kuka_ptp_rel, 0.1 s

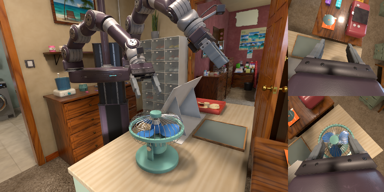R joints -51 51 11 67 -55 23 -103, 519 265 274, 61 24 -76, 36 -93 -1, 75. L joints 23 31 22 66 -40 32 -120, 588 498 379, 37 52 -77, 82 -57 0, 70. Torso joints 882. Base. Camera 1057 235 407, -96 2 -26, 4 100 -5

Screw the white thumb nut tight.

R: PTP_REL {A1 -0.29, A2 -4.43, A3 2.65, A4 3.33, A5 -3.35, A6 -0.52, A7 3.83}
L: PTP_REL {A1 0.03, A2 0.15, A3 -0.07, A4 -0.12, A5 0.09, A6 0.02, A7 -0.11}
